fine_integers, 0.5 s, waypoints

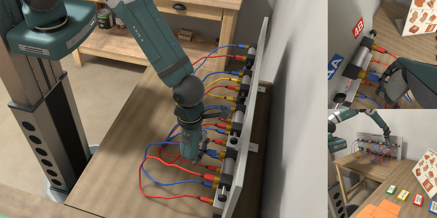R 654 -227 197, 32 52 -79, -22 -78 -59, 0, tips 18 38 106, 19 53 108, 7 45 63. Base. Camera 694 -741 874, -21 67 -71, 95 30 0
65350,-22684,19724,-24854,4119,-3239,0,1816,3757,10621,1886,5327,10812,683,4540,6268,0,0,0

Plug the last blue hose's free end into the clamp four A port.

65949,-22607,19957,-24876,4104,-3246,0,2117,6162,8919,2387,3029,9011,684,4541,6285,22,0,5
